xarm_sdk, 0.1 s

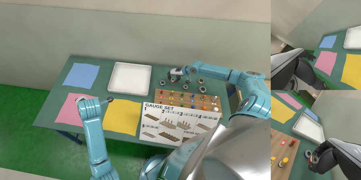R 415 -500 950, 0 -1 -100, 99 12 0, 28, tips 15 25 124, 22 67 126, 4 69 125. L 559 83 1191, 0 0 -100, -100 0 0, 96, tips 15 12 123, 21 -106 124, 4 -106 125. Base. Camera 201 138 1834, 35 -38 -86, -75 -66 -2
right.set_servo_cartesian([414.8, -500.3, 950.3, 180.0, 0.4, 97.0])
right.set_gripper_position(249)
right.move_thumb(14.7, 25.3, 124.2)
right.move_index(21.7, 67.5, 125.7)
right.move_middle(3.7, 69.5, 125.2)
left.set_servo_cartesian([558.9, 83.2, 1191.0, 179.9, 0.0, -90.0])
left.set_gripper_position(850)
left.move_thumb(15.1, 12.0, 123.1)
left.move_index(21.2, -105.6, 124.2)
left.move_middle(4.1, -106.2, 125.3)
base.move(0.0, 0.0, 0.0)

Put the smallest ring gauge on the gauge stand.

right.set_servo_cartesian([406.1, -470.0, 952.3, 180.1, -0.3, 106.5])
right.set_gripper_position(121)
right.move_thumb(16.0, 39.9, 120.4)
right.move_index(20.8, 56.6, 122.6)
right.move_middle(4.3, 66.2, 124.2)
left.set_servo_cartesian([558.8, 83.3, 1191.1, 179.9, 0.0, -90.0])
base.move(-0.1, -0.1, 0.0)
